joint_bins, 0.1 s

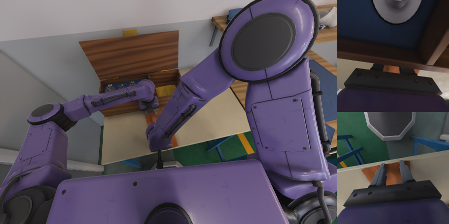R joints 138 -15 51 128 -53 -32 108, 246 14 15, 0 0 -100, -12 99 0, 38. L joints 75 31 90 102 -72 -103 -69, 459 61 15, 0 0 -100, 12 -99 0, 38. Torso joints 698. Base. Head -6 60. Camera 116 -7 607, 49 -5 -87, -10 -100 0

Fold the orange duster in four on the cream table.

129 132 128 129 129 126 125 104 130 129 128 130 130 127 131 103 128 128 128 128 128 128
